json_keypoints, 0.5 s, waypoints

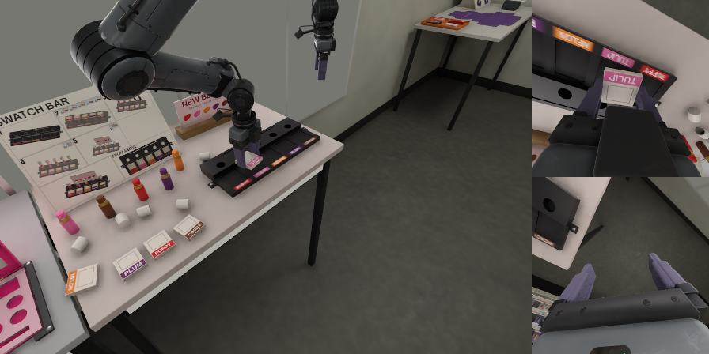R 301 -255 181, 0 0 -100, 71 -71 0, 94. L 205 204 67, 0 0 -100, -21 98 0, 59. Base. Camera -345 612 598, 56 -49 -67, -68 -73 -4
{"right": {"points": [301.6, -255.0, 300.7, 260.9, -214.8, 180.8, 341.6, -295.4, 180.6]}, "left": {"points": [205.1, 204.2, 186.5, 196.8, 242.7, 66.5, 213.4, 165.4, 66.6]}, "base": [0.0, 0.0, 0.000]}

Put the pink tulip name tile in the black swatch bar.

{"right": {"points": [301.7, -254.9, 300.7, 261.0, -214.6, 180.8, 341.6, -295.2, 180.6]}, "left": {"points": [212.4, 185.5, 161.9, 211.8, 220.0, 41.9, 212.7, 150.8, 41.9]}, "base": [-0.1, 0.0, 0.000]}
